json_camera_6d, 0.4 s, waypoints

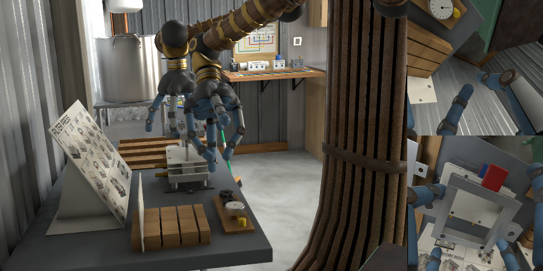R -62 -27 1326, 9 97 24, -25 25 -93, 123, tips 0 -74 179, 116 0 177, 0 69 179, -116 0 177. L 34 41 961, 11 91 -39, 99 -7 11, 14, tips 0 16 179, 146 0 158, 0 -17 179, -144 0 160. Base. Camera 484, -4 -97 -25
{"right": {"position": [-0.062, -0.027, 1.326], "rotation": [0.963, -0.019, -0.268, -0.255, 0.252, -0.933], "gripper": 0.123, "thumb": [0.000, -0.074, 0.179], "index": [0.116, 0.000, 0.177], "middle": [0.000, 0.069, 0.179], "ring": [-0.116, 0.000, 0.177]}, "left": {"position": [0.034, 0.041, 0.961], "rotation": [-0.068, 0.400, 0.914, 0.992, -0.075, 0.106], "gripper": 0.014, "thumb": [0.000, 0.016, 0.179], "index": [0.146, 0.000, 0.158], "middle": [0.000, -0.017, 0.179], "ring": [-0.144, 0.000, 0.160]}, "base": [0.000, 0.000, 0.000]}

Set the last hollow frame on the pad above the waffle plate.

{"right": {"position": [-0.061, -0.018, 1.328], "rotation": [0.963, -0.023, -0.268, -0.253, 0.254, -0.933], "gripper": 0.109, "thumb": [0.000, -0.048, 0.175], "index": [0.116, 0.000, 0.177], "middle": [0.001, 0.031, 0.171], "ring": [-0.116, 0.000, 0.177]}, "left": {"position": [0.034, 0.041, 0.961], "rotation": [-0.068, 0.400, 0.914, 0.992, -0.075, 0.106], "gripper": 0.014, "thumb": [0.000, 0.016, 0.178], "index": [0.146, 0.000, 0.158], "middle": [0.000, -0.017, 0.179], "ring": [-0.147, 0.000, 0.157]}, "base": [0.000, 0.000, 0.000]}
